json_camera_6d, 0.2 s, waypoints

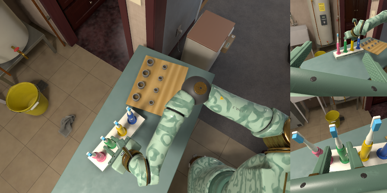R -131 178 716, -66 -21 72, 57 -77 29, 33. L 39 515 415, -51 -77 39, 84 -35 41, 110. Base. Camera 1781, -3 -36 -93
{"right": {"position": [-0.131, 0.178, 0.716], "rotation": [-0.498, -0.598, -0.628, 0.567, -0.772, 0.286], "gripper": 0.033}, "left": {"position": [0.039, 0.515, 0.415], "rotation": [0.177, -0.532, -0.828, 0.844, -0.351, 0.406], "gripper": 0.110}, "base": [0.000, 0.000, 0.000]}

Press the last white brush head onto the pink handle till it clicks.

{"right": {"position": [-0.080, 0.196, 0.661], "rotation": [-0.499, -0.598, -0.627, 0.568, -0.772, 0.284], "gripper": 0.073}, "left": {"position": [0.039, 0.515, 0.415], "rotation": [0.177, -0.532, -0.828, 0.844, -0.351, 0.406], "gripper": 0.110}, "base": [0.000, 0.000, 0.000]}
